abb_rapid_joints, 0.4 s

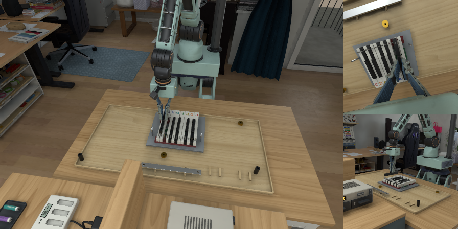R joints 13 25 3 118 -3 37 -8, 446 -79 119, 0 -1 -100, -1 -100 1, 9. Torso joints 320. Base. Camera 1150 57 779, -73 -10 -68, -14 99 0
MoveAbsJ [13.3,25.0,3.3,117.7,-2.8,37.1,-7.7], vmax, fine, tool0;
g_MoveTo 9.5;
Set_torso [319.8];
Set_base [0.0,0.0,0.0];

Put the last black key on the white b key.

MoveAbsJ [12.3,25.5,3.6,118.6,-2.6,36.0,-6.5], vmax, fine, tool0;
g_MoveTo 0.0;
